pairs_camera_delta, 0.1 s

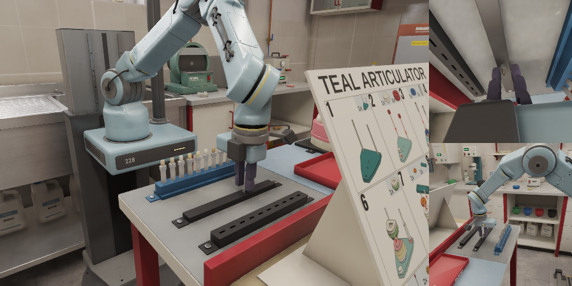R 65 79 557, -1 95 32, -61 -25 75, 17. Base. Camera 283, 1 -95 -32

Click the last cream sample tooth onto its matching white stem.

position x=-2 y=+7 z=+3
